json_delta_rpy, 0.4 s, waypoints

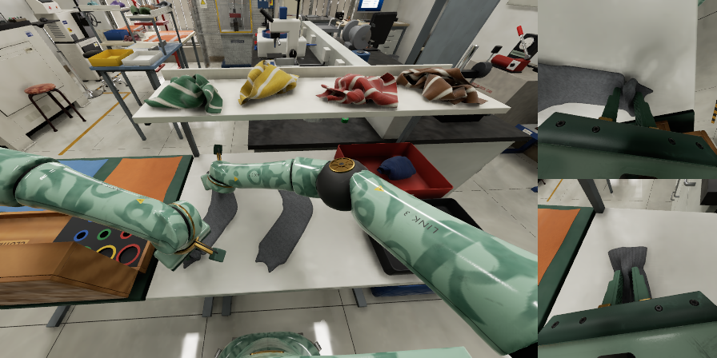R 626 159 18, 64 30 -71, 42 -91 -1, 17. L 362 197 16, 16 21 -97, -80 60 0, 25. Base. Head -3 48. Camera 171 -4 506, 67 -3 -74, -5 -100 0

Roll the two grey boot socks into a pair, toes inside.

{"right": {"position": {"x": 0.2, "y": 0.2, "z": -1.6}, "rotation": {"roll": 0.0, "pitch": 0.5, "yaw": 0.0}, "grip": 0.05}, "left": {"position": {"x": 6.3, "y": -4.0, "z": -1.5}, "grip": 0.07}, "base": {"forward": 0.0, "left": 0.1, "turn_left": 0.0}, "head": {"pan": -0.1, "tilt": 0.1}}
